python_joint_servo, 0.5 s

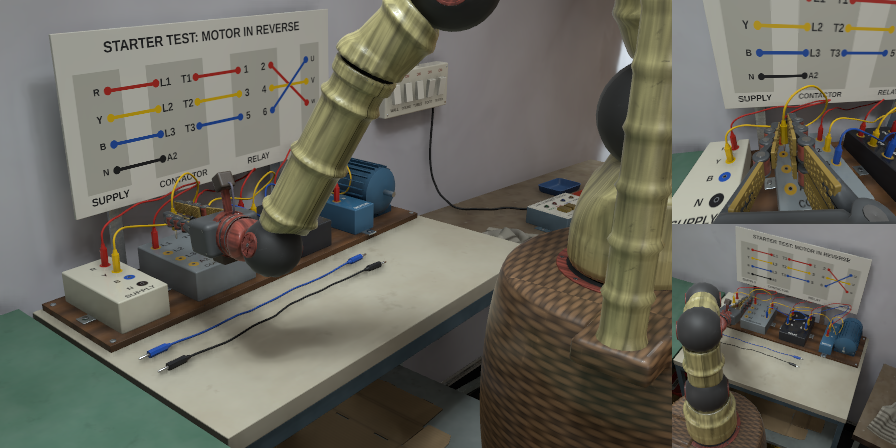R joints -29 5 95 52 43 -62 159, 712 186 147, 98 -15 -12, -14 -99 4, 11. Torso joints 303. Base. Camera -239 847 561, 63 -69 -35, -74 -67 -1
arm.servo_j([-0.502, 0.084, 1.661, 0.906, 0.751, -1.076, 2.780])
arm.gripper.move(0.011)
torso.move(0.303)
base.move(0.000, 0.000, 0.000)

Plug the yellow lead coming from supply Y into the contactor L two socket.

arm.servo_j([-0.483, 0.277, 1.621, 0.749, 0.741, -1.125, 2.826])
arm.gripper.move(0.000)
